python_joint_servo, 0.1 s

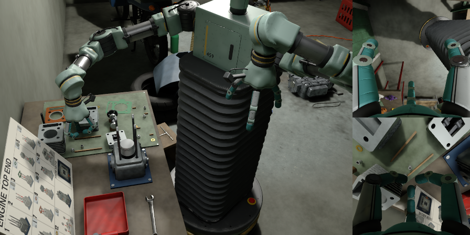R joints 73 34 -76 72 -139 109 108, 593 -259 81, -1 0 -100, 30 95 0, 19, tips 0 -18 132, 15 9 132, -16 9 133. L joints 126 63 -91 122 -109 136 -76, 339 301 386, 0 0 -100, 0 -100 0, 142, tips 0 82 147, 71 -41 147, -71 -41 147. Torso joints 376. Base. Camera 1050 670 971, -57 -53 -63, -70 71 3
right.servo_j([1.280, 0.597, -1.328, 1.248, -2.433, 1.906, 1.883])
right.gripper.move(0.019)
right.move_thumb(0.000, -0.018, 0.132)
right.move_index(0.015, 0.009, 0.132)
right.move_middle(-0.016, 0.009, 0.133)
left.servo_j([2.203, 1.091, -1.581, 2.136, -1.903, 2.368, -1.329])
left.gripper.move(0.142)
left.move_thumb(0.000, 0.082, 0.147)
left.move_index(0.071, -0.041, 0.147)
left.move_middle(-0.071, -0.041, 0.147)
torso.move(0.376)
base.move(0.000, 0.000, 0.000)

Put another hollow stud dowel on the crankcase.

right.servo_j([1.208, 0.582, -1.300, 1.202, -2.461, 1.841, 1.977])
right.move_index(0.015, 0.008, 0.132)
right.move_middle(-0.015, 0.009, 0.133)
